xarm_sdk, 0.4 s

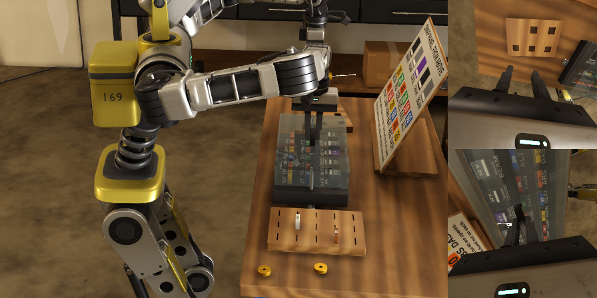R 415 -19 113, 0 0 -100, -99 13 0, 14. L 460 327 168, 0 0 -100, -13 -99 0, 39. Base. Camera 160 -1653 913, 2 89 -46, 100 -2 0
right.set_servo_cartesian([415.1, -19.4, 112.8, -179.8, 0.1, -97.5])
right.set_gripper_position(104)
left.set_servo_cartesian([460.0, 327.3, 167.9, -179.9, 0.0, -7.6])
left.set_gripper_position(299)
base.move(0.0, 0.0, 0.0)

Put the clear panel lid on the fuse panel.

right.set_servo_cartesian([414.8, -19.4, 104.7, -179.8, 0.1, -97.6])
right.set_gripper_position(0)
left.set_servo_cartesian([459.8, 327.2, 168.3, -179.9, -0.1, -7.6])
